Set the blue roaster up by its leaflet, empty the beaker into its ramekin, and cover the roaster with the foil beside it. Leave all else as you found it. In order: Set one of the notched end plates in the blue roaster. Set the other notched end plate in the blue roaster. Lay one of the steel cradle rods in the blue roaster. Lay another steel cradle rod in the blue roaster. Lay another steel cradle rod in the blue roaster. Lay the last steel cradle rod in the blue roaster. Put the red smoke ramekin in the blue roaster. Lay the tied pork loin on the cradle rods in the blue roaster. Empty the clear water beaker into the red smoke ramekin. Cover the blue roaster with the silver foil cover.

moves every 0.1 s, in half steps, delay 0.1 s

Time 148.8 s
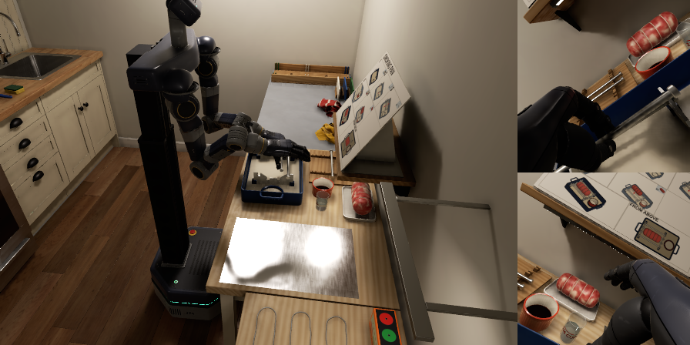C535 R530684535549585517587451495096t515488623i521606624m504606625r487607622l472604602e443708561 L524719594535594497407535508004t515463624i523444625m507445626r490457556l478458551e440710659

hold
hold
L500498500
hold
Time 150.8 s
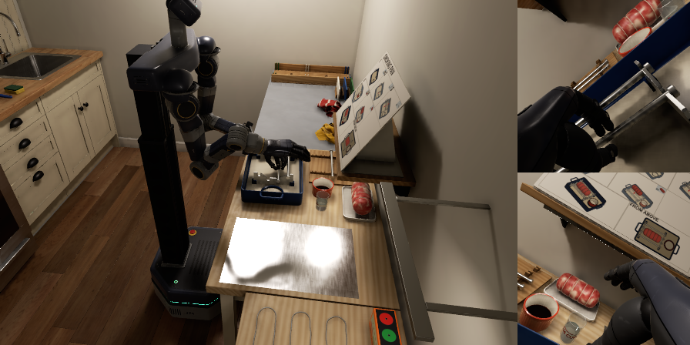C535 R530684535549585517587451495096t515488623i521606624m504606625r487607622l472604602e443708561 L523732594534594499407534512017t515470624i523437625m507438625r490459559l478459554e433710659

Lr500501505l500500503
Lm500498500r500500502l500500502
Lr500500502
hold
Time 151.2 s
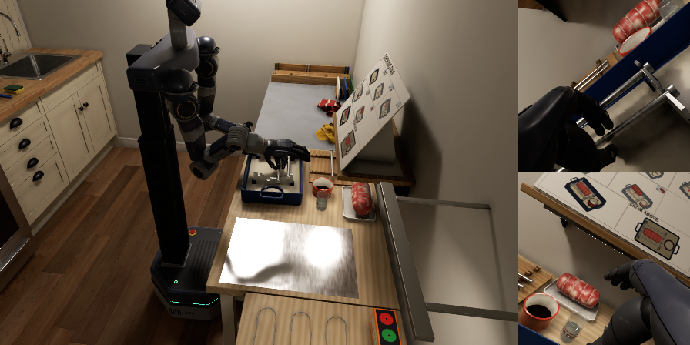C535 R530684535549585517587451495096t515488623i521606624m504606625r487607622l472604602e443708561 L523731594534594499407534512018t515470624i523436625m506437625r490460565l478460558e432710659

Ll501500501
L497494501
L491472501
L489448502
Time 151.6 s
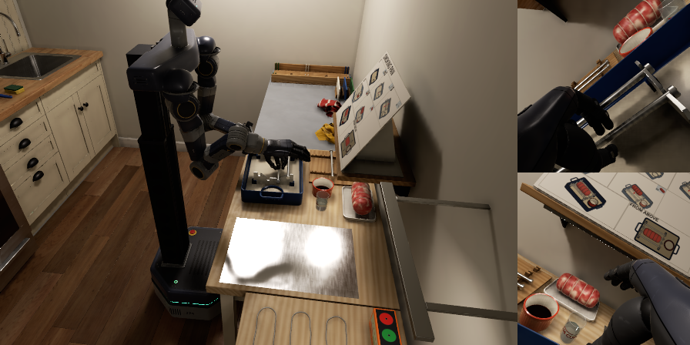C535 R530684535549585517587451495096t515488623i521606624m504606625r487607622l472604602e443708561 L522730594534594499407534512019t515470624i523436625m507436625r490460566l479461559e433710659

L513434505501500498500
L546436509499500497500m500501500
L577460518497502497500
L597484526496502494500e561494508
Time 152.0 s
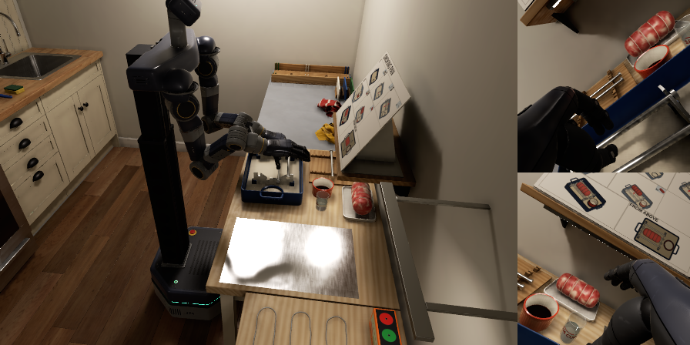C535 R530684534549585517587451495096t515488623i521606624m504606625r487607622l472604602e443708561 L529717596536593498407535512019t515470624i523436625m507436625r490460566l479461559e441710659

L604494526496500492500
L603498528496500492500
L602504523496502492500
L604510519
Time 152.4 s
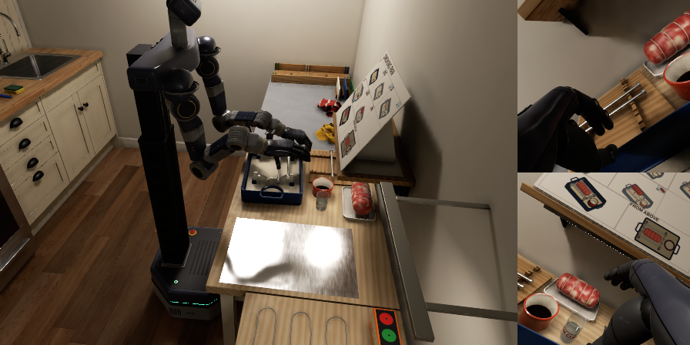C535 R530684535549585517587451495096t515488623i521606624m504606625r487607622l472604602e443708561 L552716601540592496409540512019t515470624i523436625m506436625r490460566l479461559e455708661

L600522512497500497500
L596532506
L578530503
L555522501
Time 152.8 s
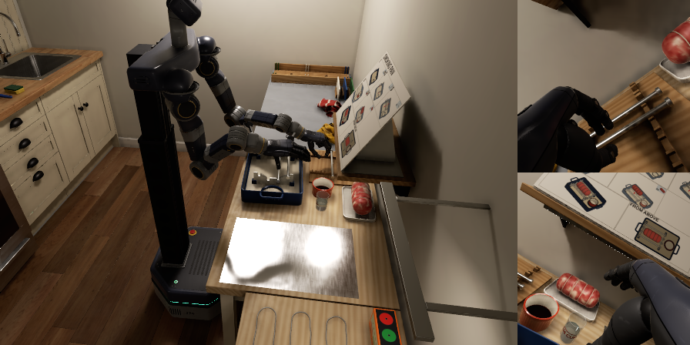C535 R530684535549585517587451495096t515488623i521606624m504606625r487607622l472604602e443708561 L574722604541591495410541511019t515470624i523436625m506436625r490460566l479461559e470703662

L528512500
hold
hold
hold
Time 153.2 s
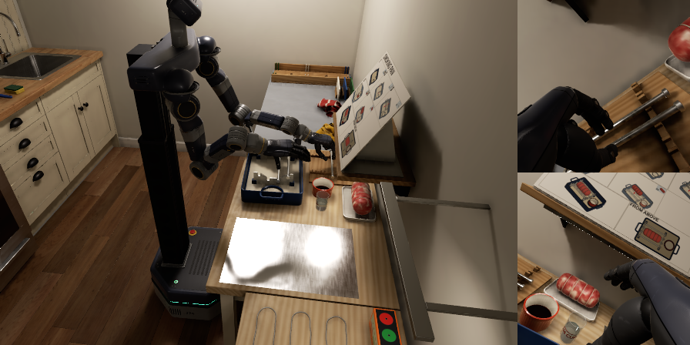C535 R530684535549585517587451495096t515488623i521606624m504606625r487607622l472604602e443708561 L580724604541591495410542511019t515470624i523436625m506436625r490460566l479461559e476701661

L504514500
L513530500
L516534502
L515528501
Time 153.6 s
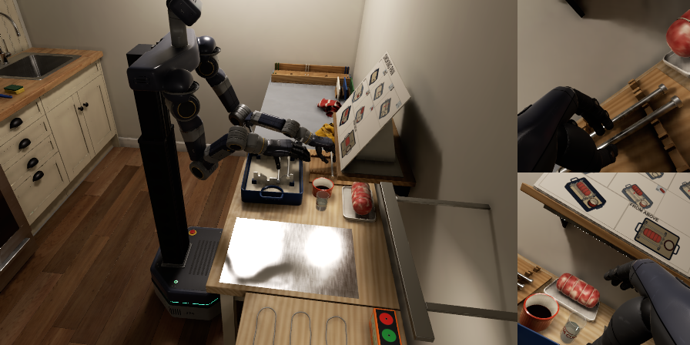C535 R530684535549585517587451495096t515488623i521606624m504606625r487607622l472604602e443708561 L582729604541591495410542511019t515470624i523436625m506436625r490460566l479461559e476701660

L506516500
hold
hold
L497498501t500497500i500503500m500504500
Li500504500m500505500
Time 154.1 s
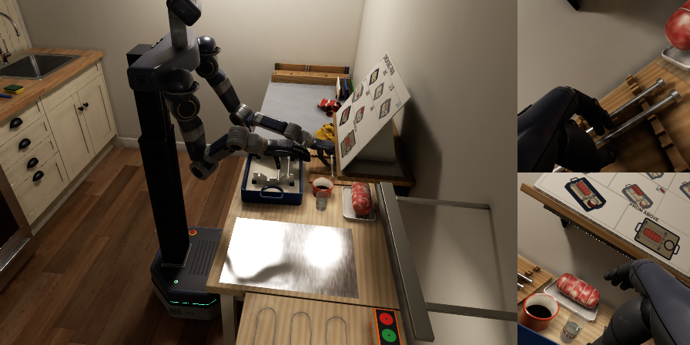C535 R530684535549585517587451495096t515488623i521606624m504606625r487607622l472604602e443708561 L584732604542591494410542511018t515470624i523436625m506436625r490460566l479461559e477700660

Lt500497500i500504500m500505500
Lt500497500i500504500m500505500
Lt500497500i500504500m500505500
Lt500497500i500504500m500505500
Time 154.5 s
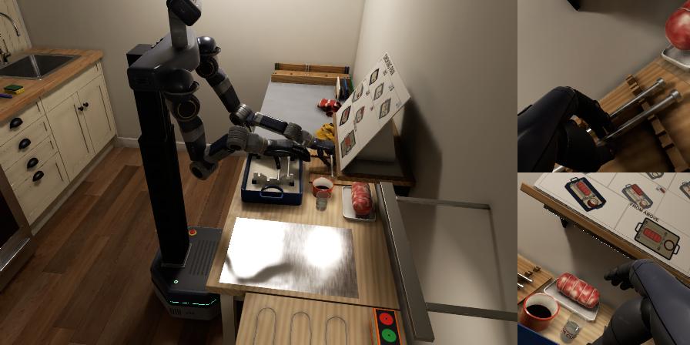C535 R530684535549585517587451495096t515488623i521606624m504606625r487607622l472604602e443708561 L584732604542591494410542511010t515466624i523441625m507442625r490460566l479461559e477700660

Lt500502500i500505500m500500499
Lt500499500i500502500m500502499
Lt500493498i500502499m499504498r500500499
Lt501487497i499503498m499507498r500500497l500500498
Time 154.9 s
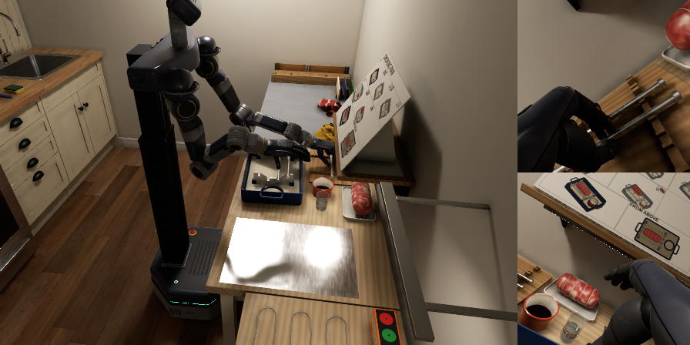C535 R530684535549585517587451495096t515488623i521606624m504606625r487607622l472604602e443708561 L584732604542591494410542511008t515467624i524444626m507444625r490460566l479461559e477700660

Lt502485495i499506497m499508497
Lr500500497l501500497
Lm500509496r500500497
Lr500500497l501499498
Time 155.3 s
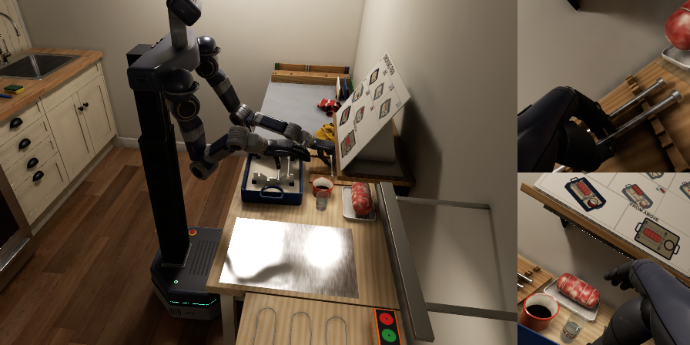C535 R530684535549585517587451495096t515488623i521606624m504606625r487607622l472604602e443708561 L584732604542591495410542511005t515464624i524444625m506445626r490460563l479460556e477700660

Lr500500497l500500498
L496494500e506498507
L489476500t501486495r500499497l500500498
L477454500
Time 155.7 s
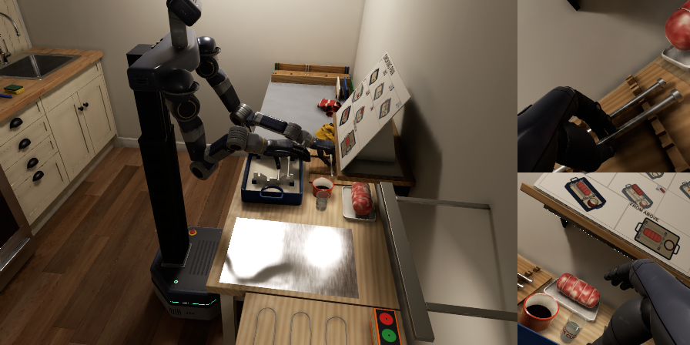C535 R530684535549585517587451495096t515488623i521606624m504606625r487607622l472604602e443708561 L583731604541591495410542511005t515465624i524445625m507445626r490460560l479460554e477700660

L451442501
L423438499r499499498l500499498
L405450497501500503500
L398468492502498505500
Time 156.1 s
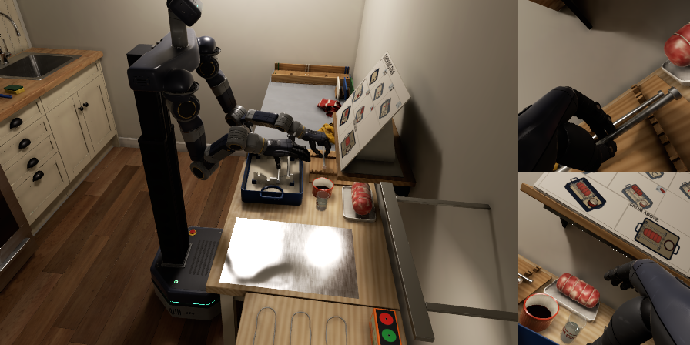C535 R530684535549585517587451495096t515488623i521606624m504606625r487607622l472604602e443708561 L571719604542591494410542511005t515465624i524445625m507445626r490459557l479459552e471703662

L396486487503498510500r500498499l500499499
L393496484502498511500
L392500485502498511500
L390500485502498511500
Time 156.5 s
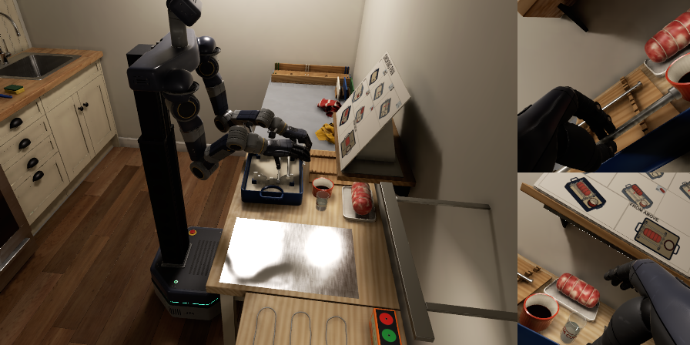C535 R530684535549585517587451495096t515488623i521606624m504606625r487607622l472604602e443708561 L547716601535593496407536510005t515465624i524445625m507445626r490457556l478458551e458708660

L390500485502498511500
L393500484502498511500
L399504484500496511500
L409510487501496509500
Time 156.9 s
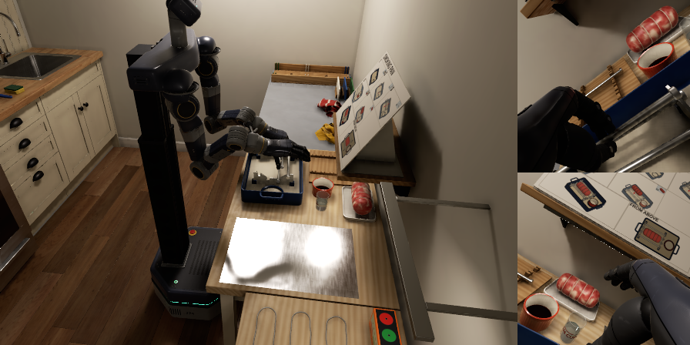C535 R530684535549585517587451495096t515488623i521606624m504606625r487607622l472604602e443708561 L524716597528596497404528509005t515465624i524445625m507445626r490457556l478458551e445710659

L435522491502500507500
L462532492
L482524496
L494508500
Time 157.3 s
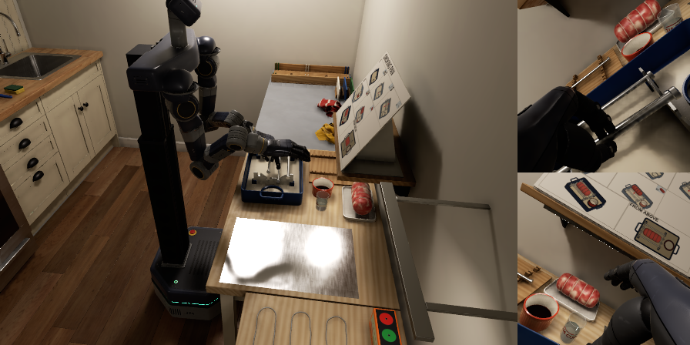C535 R530684535549585517587451495096t515488623i521606624m504606625r487607622l472604602e443708561 L512721595524597498403524509005t515465624i524445625m507445626r490457556l478458551e435710659

hold
hold
L501514503503502499500
L502530505506504500500
L499530504504504500500
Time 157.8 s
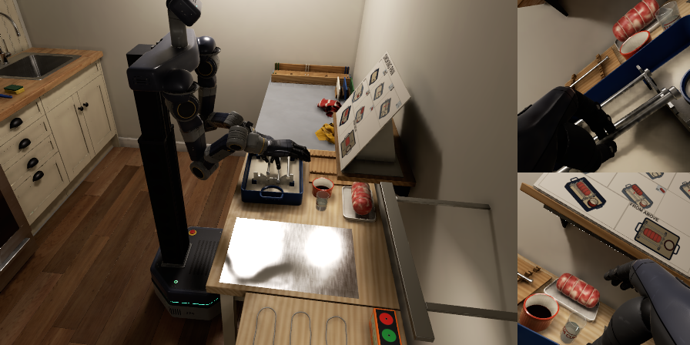C535 R530684535549585517587451495096t515488623i521606624m504606625r487607622l472604602e443708561 L512723595524597499403524509005t515465624i524445625m507445626r490457556l478458551e433710659

L499524502e474496497
L499522502
L497520501t501489497i499504499m499506497
L497512501t500496499i500502499m500502499
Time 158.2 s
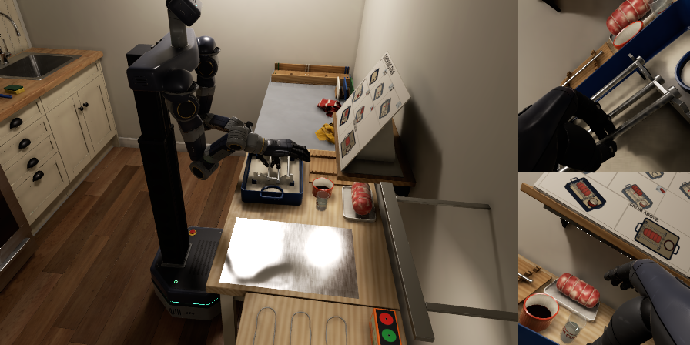C535 R530684535549585517587451495096t515488623i521606624m504606625r487607622l472604602e443708561 L512729595524597500404524512005t516465624i524445625m507445626r490457556l478458551e428709659

Lt500501500i500499500m500499500
Lt500502500i500498500m500498500
Lt500503500i500497500m500497500
Lt500504500i500496500m500496500
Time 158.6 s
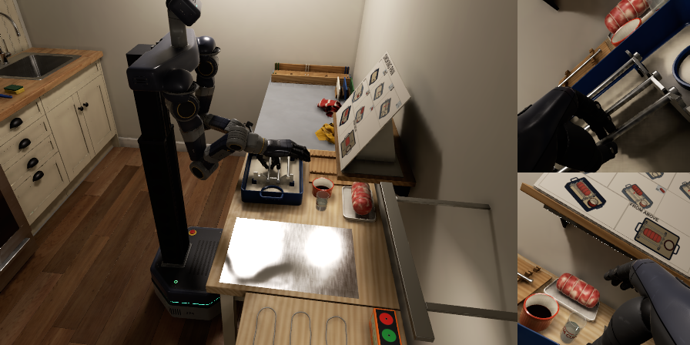C535 R530684535549585517587451495096t515488623i521606624m504606625r487607622l472604602e443708561 L512731596524597500404524512009t516467624i524443625m507444626r490457556l478458551e427709659

Li500495500m500493500r500502504l500502504
Lt500501500i500496500r500501504l500501503
Lm499497499r500502507l501502505
Lr500500504l501501503
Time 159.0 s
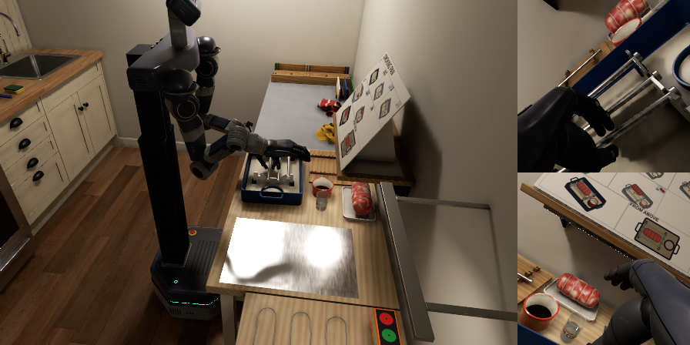C535 R530684535549585517587451495096t515488623i521606624m504606625r487607622l472604602e443708561 L512731596524597500404524512018t516470624i524438625m507437626r490458559l478460553e427709659

Lr500500503
Li499499500r500500502l500500502
Lr500500502
Lr500500502l500500502
Lt499500500
L498494499r500501501l501500501
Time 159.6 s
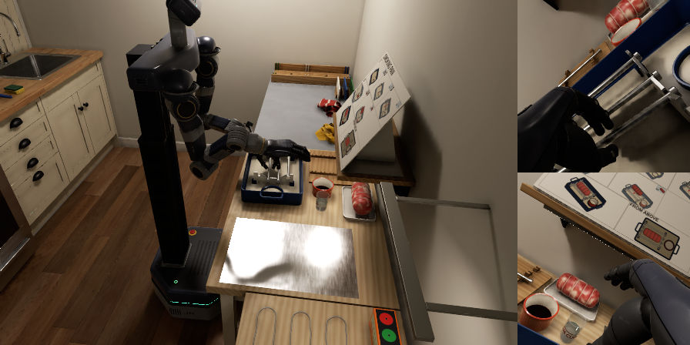C535 R530684535549585517587451495096t515488623i521606624m504606625r487607622l472604602e443708561 L512731596524597500404524512019t516470624i523436625m506436625r490459565l478461558e427709659

L494474500r500501501l501500501
L493450502
L514436503499500497500
L543436505500500496500
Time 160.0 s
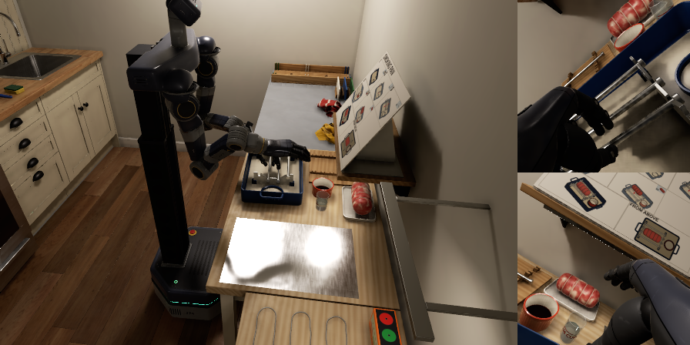C535 R530684535549585517587451495096t515488623i521606624m504606625r487607622l472604602e443708561 L511725596524597500404524512019t515470624i523436625m506436625r490460566l479461559e430709659

L570460511498500493500
L591486515497502490500
L598496517496502488500
L597498519496500488500
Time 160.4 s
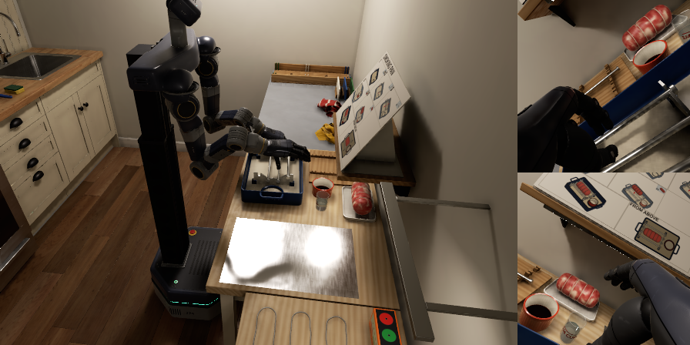C535 R531684535549585517587451495096t515488623i521606624m504606625r487607622l472604602e443708561 L526717597529596499405529512019t515470624i523436625m506436625r490460566l479461559e445710659

L598498517496500488500
L600498518497502486500
L601502516496502488500e557486513
L598508513497502490500e565482514
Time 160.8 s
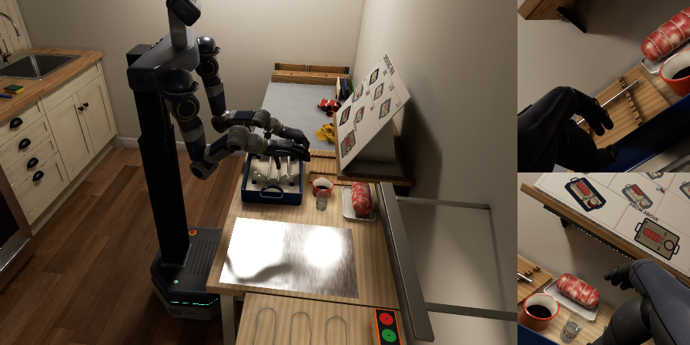C535 R530684535549585517587451495096t515488623i521606624m504606625r487607622l472604602e443708561 L549716601538593496408538512019t515470624i523436625m506436625r490460566l479461559e456708660

L597514508
L597522502499500497500
L597524498
L592524498
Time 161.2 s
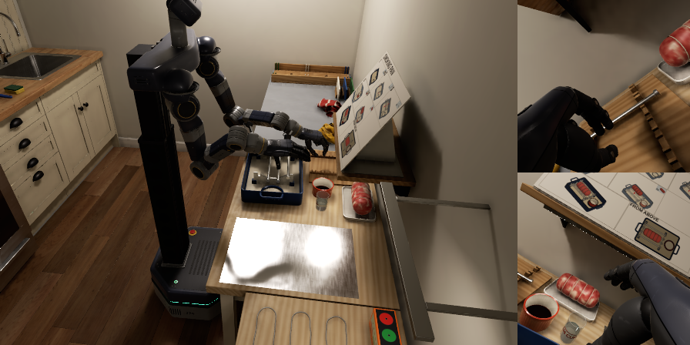C535 R530684535549585517587451495096t515488623i521606624m504606625r487607622l472604602e443708561 L572719603541591495410541512019t515470624i523436625m506436625r490460566l479461559e471703662

L575520500
L553514501
L526508499
L506502500
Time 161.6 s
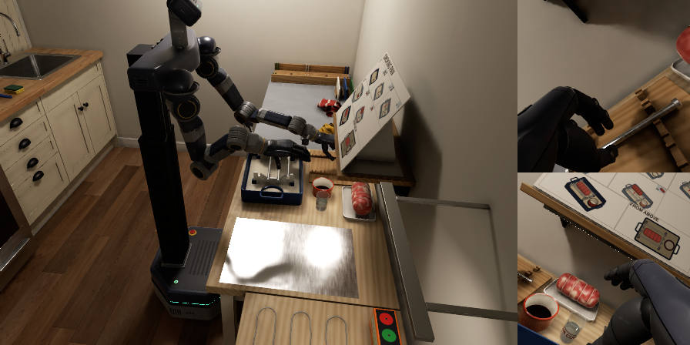C535 R531684535549585517587451495096t515488623i521606624m504606625r487607622l472604602e443708561 L589724603541591495410541512019t515470624i523436625m506436625r490460566l479461559e483696659

hold
hold
L504516500
L513530500
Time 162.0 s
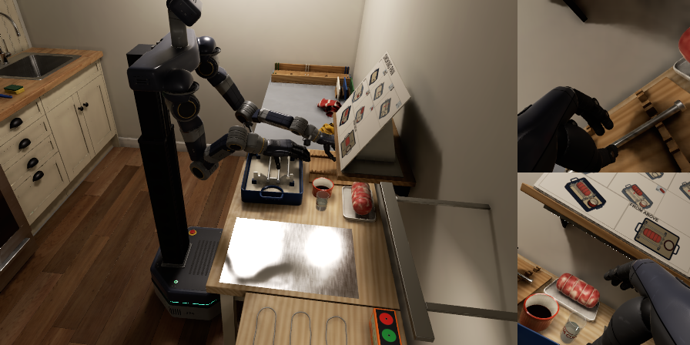C535 R530684535549585517587451495096t515488623i521606624m504606625r487607622l472604602e443708561 L590724603541591495410542512019t515470624i523436625m506436625r490460566l479461559e484696659

L515532499
L513528500
L506518500
hold
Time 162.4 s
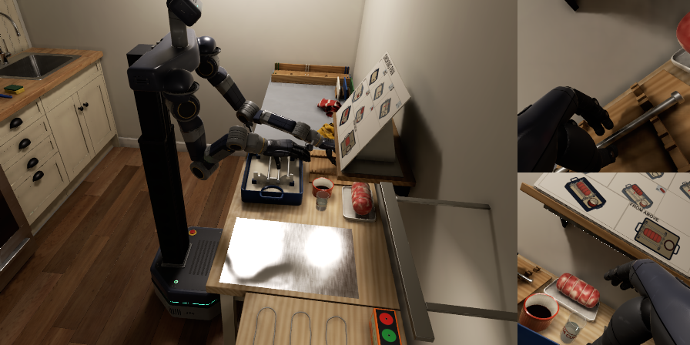C535 R530684535549585517587451495096t515488623i521606624m504606625r487607622l472604602e443708561 L593731603541591495410542512019t515470624i523436625m506436625r490460566l479461559e486695657

hold
Lt501497500i500503500m500503500
Lt500496500m500504500
Lt500496500i500503500m500504500
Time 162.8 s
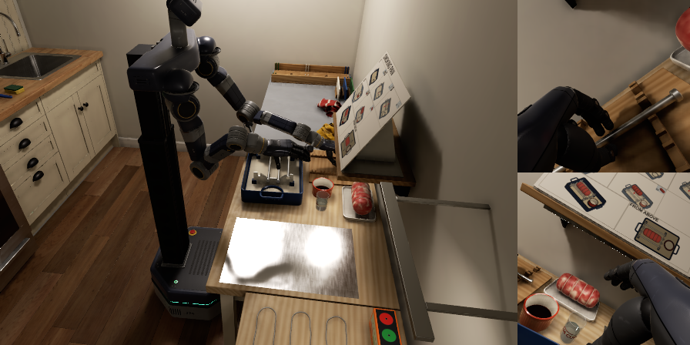C535 R530684535549585517587451495096t515488623i521606624m504606625r487607622l472604602e443708561 L594732603541591495410542512015t515468624i523438625m506438625r490460566l479461559e486695657

Lt500496500i500504500m500504500
Lt500496500m500504500
Lt500498500i500504500m500504500
Lt500501500i500504500m500499500
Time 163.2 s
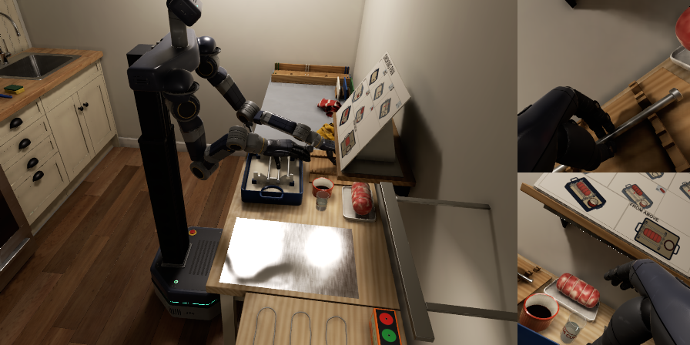C535 R530684535549585517587451495096t515488623i521606624m504606625r487607622l472604602e443708561 L594732603541591495410542512008t515465625i523442625m506442625r490460566l479461559e486695657

Lt500499500i500501500m500501500
Lt501492498m500503499r500500499
Lt501486496i499503499m500506498r500500497l500500497
Lt502484495i499506498m499507497
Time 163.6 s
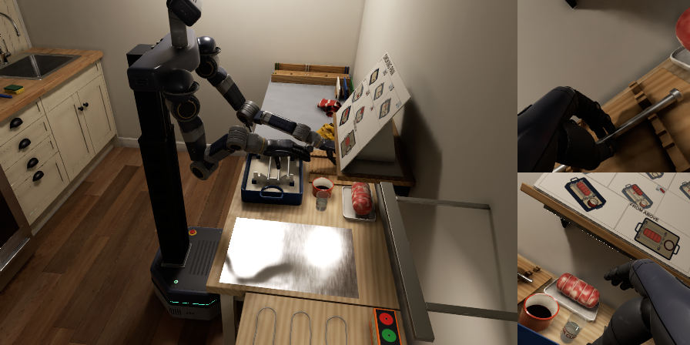C535 R530684535549585517587451495096t515488623i521606624m504606625r487607622l472604602e443708561 L594732603541591495410542512007t515464625i524442625m507443626r490460566l479461559e486695657

Lt501486495i499506497r500500497
Lt501486495i499507497m499508496r500500497l501499498
Lr500500497l501499498
Lr500500497l500499498
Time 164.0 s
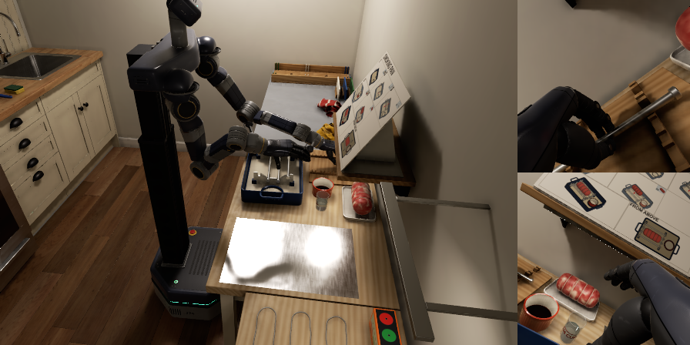C535 R530684535549585517587451495096t515488623i521606624m504606625r487607622l472604602e443708561 L594732603541591495410542512005t515462624i524443625m506443625r490460562l479460556e486695657

L496494500r500500497l500500498
L491478501e501498509
L480460501r500499498l500499498e496500516
L455446500
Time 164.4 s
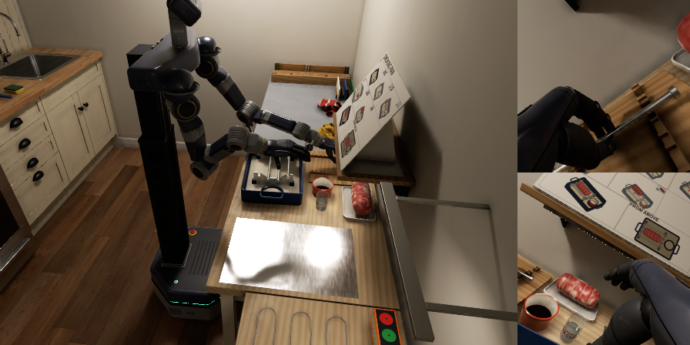C535 R530684535549585517587451495096t515488623i521606624m504606625r487607622l472604602e443708561 L593729603542591495410542512005t515463624i524443625m506443625r490460559l479460553e486695658

L430442499
L415450498499500502500r499499499l500499499
L408464496500500504500
L402480493501498509500
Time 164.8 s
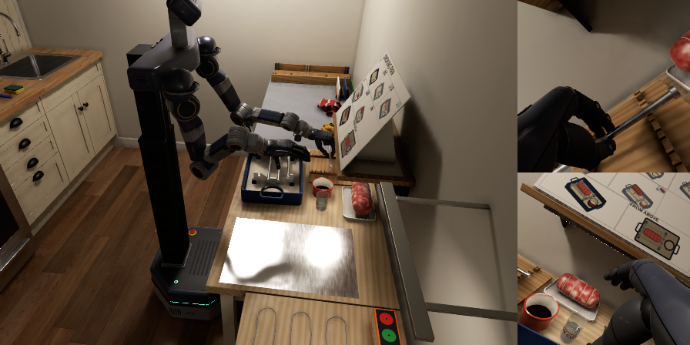C535 R530684535549585517587451495096t515488623i521606624m504606625r487607622l472604602e443708561 L577718602541591494410541512005t515462624i524443625m506443625r490459557l478458552e478700661

L400494493502498511500r500499499
L400500495502498511500e451520501
L398500494501498513500
L398500494501498513500
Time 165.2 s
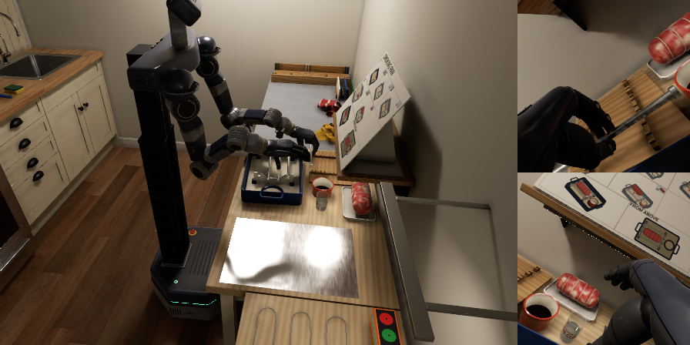C535 R530684535549585517587451495096t515488623i521606624m504606625r487607622l472604602e443708561 L555716601534594496407534510005t515463624i524443625m506443625r490458556l478458551e466705661

L398500492502498511500
L398500492502498511500
L398500492503498514500
L398500492503498514500
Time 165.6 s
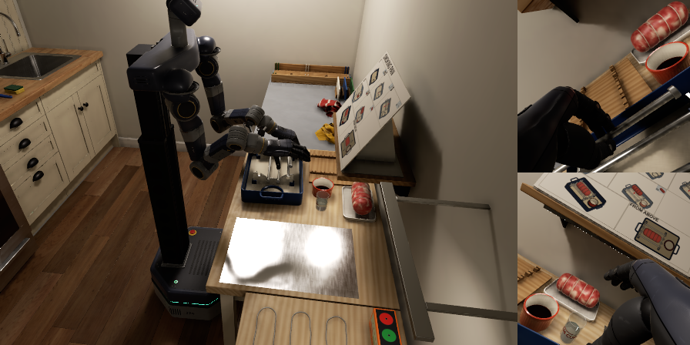C535 R530684535549585517587451495096t515488623i521606624m504606625r487607622l472604602e443708561 L533716599525597497404526509005t515462624i524443625m506443625r490458556l478458551e453709660

L398502492501498513500
L400502493502498511500
L407504493502500511500
L428512492
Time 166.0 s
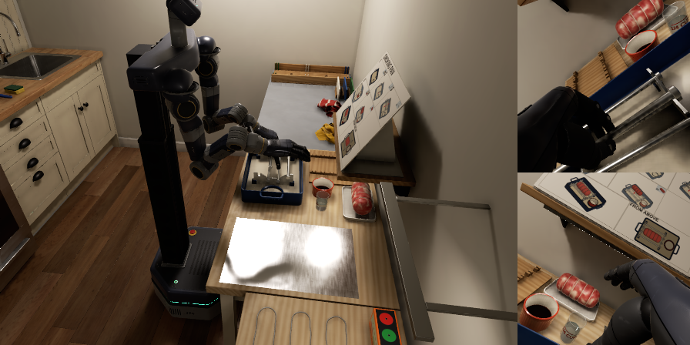C535 R530684535549585517587451495096t515488623i521606624m504606625r487607622l472604602e443708561 L511716597517599499402517508005t515462624i524443625m506443625r490458556l478458551e442710659

L452520493
L475514497
L492504499501500503500
hold
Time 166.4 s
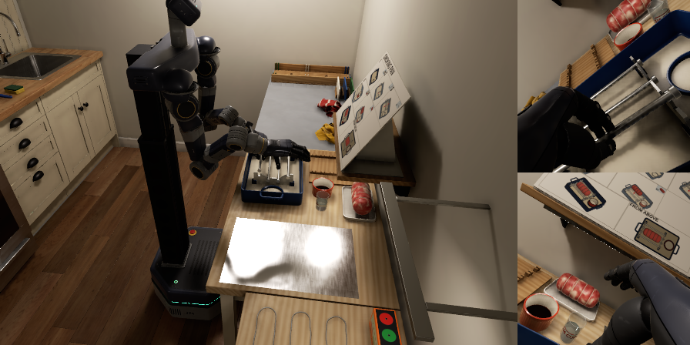C535 R530684535549585517587451495096t515488623i521606624m504606625r487607622l472604602e443708561 L502719596514599499401514509005t515462624i524443625m506443625r490458556l478458551e434710660

hold
L497508503503502499500
L496518505504504500500
L497520503
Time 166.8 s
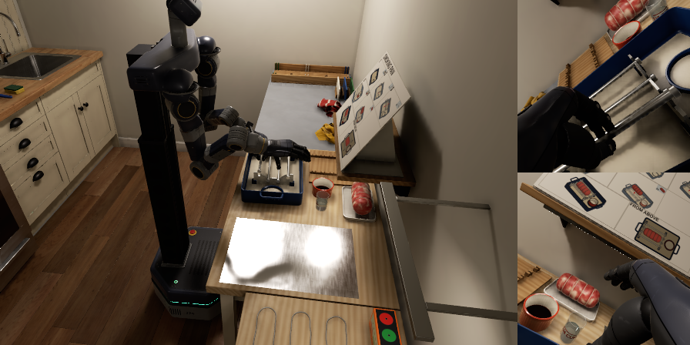C535 R530684535549585517587451495096t515488623i521606624m504606625r487607622l472604602e443708561 L502721596514599500401514510005t515462624i524443625m506443625r490458556l478458551e434710659

L497520501
L499518502
L499516502t500490497i499505499m500506498r500499500
L497510501t500497499i500502499m500502499
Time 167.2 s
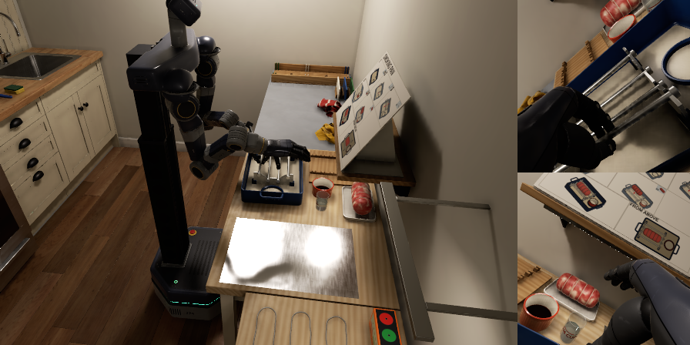C535 R530684535549585517587451495096t515488623i521606624m504606625r487607622l472604602e443708561 L502725597513599501401513511005t515463624i524443625m506443625r490458556l478458551e429709660

Lt500501500i500499500m500499500r500501500
Lt500502500i500498500m500498500r500501500
Lt500503500i500496500m500496500
Lt500504500i500496500m500496500
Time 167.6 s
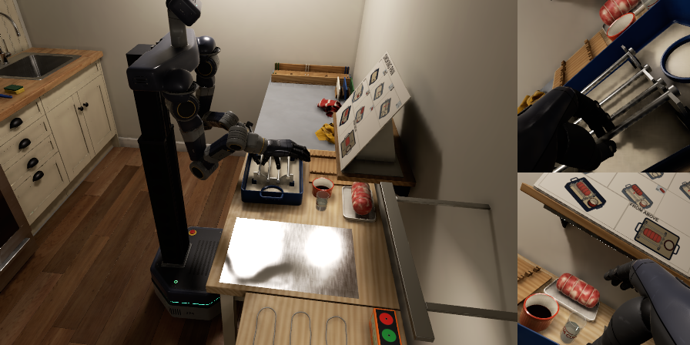C535 R530684535549585517587451495096t515488623i521606624m504606625r487607622l472604602e443708561 L502726597514599501401513511008t515465624i524441625m506441625r490458556l478458551e428709660

Lt500505500m500496500r500500503l501502502
Li500498500m500497500r500501504l500501503
Lr500501507l501502505
Li500499500l500501503
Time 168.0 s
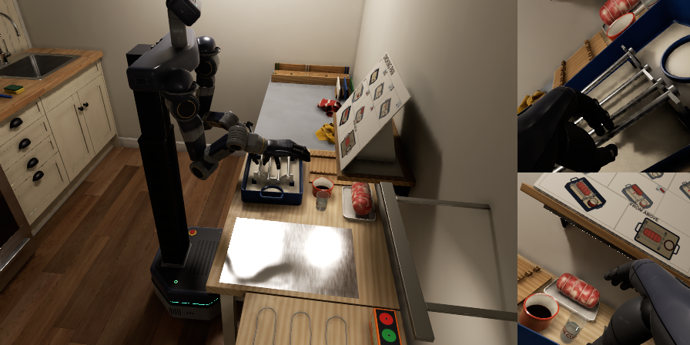C535 R530684535549585517587451495096t515488623i521606624m504606625r487607622l472604602e443708561 L502726597513599501401513511018t515469624i524437625m506437625r490459560l478459554e428709660

Lr500500504
Ll500500502
Lr500500502
hold
Ll500500501
L498494499l500500501
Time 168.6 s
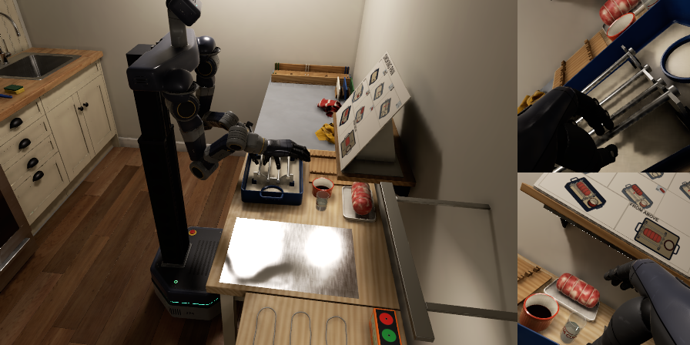C535 R530684535549585517587451495096t515488623i521606624m504606625r487607622l472604602e443708561 L502726597514599501401513511018t515470624i524437625m506436625r490459566l478460558e428709660

L496470500
L501446498499502497500t500505500i500495500m500496500
L530442481498508495500t500513500i500487500m500487500l501501501
L563450464497514490500t500520500i500480500m500480500
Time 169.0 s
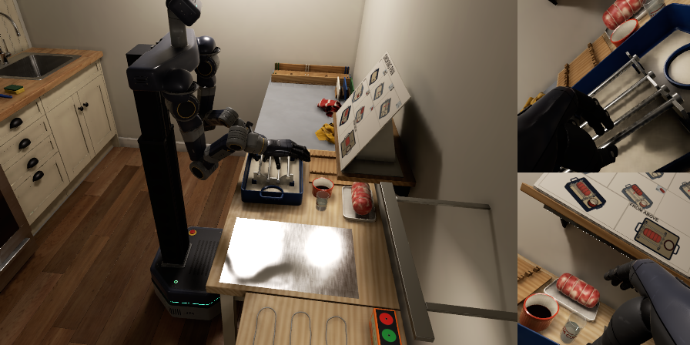C535 R530684535549585517587451495096t515488623i521606624m504606625r487607622l472604602e443708561 L502720596515599500402514511021t515471624i524435625m506435625r490459566l478460559e433710660

L583466454495516490500t500524500i500476500m500476500e620490493
L588482447495514490500t500526500i500475500m500475500
L589492445495514490500t501521499i500482500m500478500
L587496443495512490500t501513498
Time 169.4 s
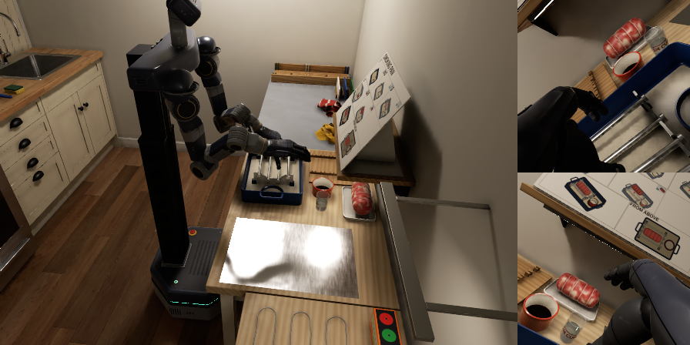C535 R531684535549585517587451495096t515488623i521606624m504606625r487607622l472604602e443708561 L519712586521598496405522521078t515499625i524406626m506407626r490460566l479461560e459708658

L589498444496512492500i500495498
L592498442496512492500
L592500442495512490500
L589502444495512490500e560462477
